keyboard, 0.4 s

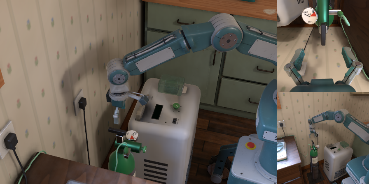R -65 975 1004, 1 100 1, -26 1 -97, 69. Base. Camera 1817, 0 65 76, 100 0 0

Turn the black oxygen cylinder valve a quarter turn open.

> r59 w1
